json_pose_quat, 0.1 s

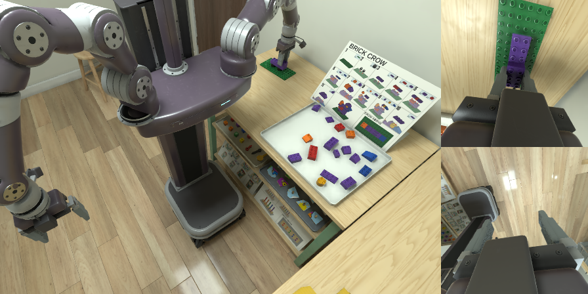R 237 -498 237, 0 0 -100, 0 -100 0, 94. L -150 655 62, 0 0 -100, -11 99 0, 31. Base. Camera 654 -273 866, -51 32 -80, 55 83 -2
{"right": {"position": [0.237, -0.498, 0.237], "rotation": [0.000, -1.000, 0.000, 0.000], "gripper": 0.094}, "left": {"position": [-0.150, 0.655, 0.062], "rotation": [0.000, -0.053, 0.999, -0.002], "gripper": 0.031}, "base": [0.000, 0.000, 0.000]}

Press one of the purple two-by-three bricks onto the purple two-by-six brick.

{"right": {"rotation": [0.000, -1.000, 0.000, 0.001]}, "left": {"position": [-0.149, 0.655, 0.062], "rotation": [0.001, -0.053, 0.999, -0.006], "gripper": 0.043}}
